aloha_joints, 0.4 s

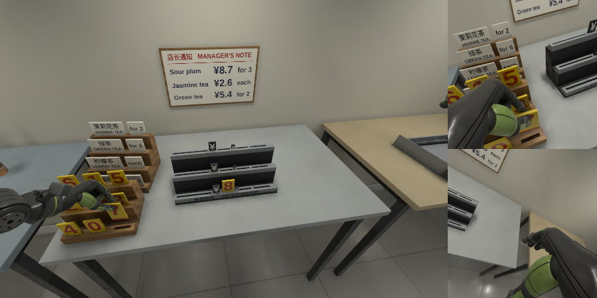R joints 139 67 -91 102 -84 98 -145, 411 -336 474, 0 0 -100, 100 0 0, 96, tips 15 -12 123, 21 106 124, 4 106 125, -13 107 122, -28 104 102. L joints 95 107 -109 126 68 -33 53, 382 390 146, 18 -40 -90, -95 -30 -6, 0, tips 15 -40 125, 16 -56 126, 6 -45 64, -10 -42 58, -22 -42 52. Torso joints 471. Base. Head 9 37. Camera 107 14 604, 79 12 -61, 15 -99 0
[1.653, 1.870, -1.898, 2.198, 1.193, -0.579, 0.926, 0.00, 0.015, -0.040, 0.125, 0.016, -0.056, 0.126, 0.006, -0.045, 0.064, -0.010, -0.042, 0.058, -0.022, -0.042, 0.052, 2.419, 1.168, -1.595, 1.778, -1.458, 1.714, -2.522, 1.00, 0.015, -0.012, 0.123, 0.021, 0.106, 0.124, 0.004, 0.106, 0.125, -0.013, 0.107, 0.122, -0.028, 0.104, 0.102, 0.471, 0.000, 0.000, 0.000, 0.150, 0.651]

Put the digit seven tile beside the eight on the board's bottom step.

[1.710, 1.673, -1.744, 2.308, 1.094, -0.848, 1.266, 0.00, 0.016, -0.048, 0.122, 0.017, -0.048, 0.124, 0.006, -0.045, 0.064, -0.010, -0.042, 0.058, -0.022, -0.041, 0.052, 2.419, 1.168, -1.595, 1.778, -1.458, 1.714, -2.522, 1.00, 0.015, -0.012, 0.123, 0.021, 0.106, 0.124, 0.004, 0.106, 0.125, -0.013, 0.107, 0.122, -0.028, 0.104, 0.102, 0.471, 0.000, 0.000, 0.000, 0.149, 0.651]
